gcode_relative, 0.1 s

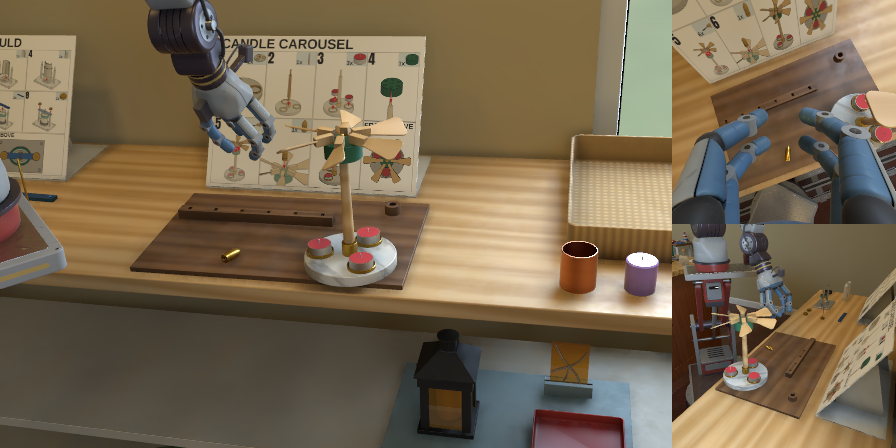R 617 175 199, 41 26 -87, 42 -91 -7, 34, tips 18 -25 147, 18 25 147, -18 25 147, -18 -25 147. Base. Camera 59 -1078 731, 44 77 -45, 85 -52 -7

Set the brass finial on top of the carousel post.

G91 G1 X-7.1 Y-1.7 Z-23.9 A-2.4 B5.0 C0.2 S33.9
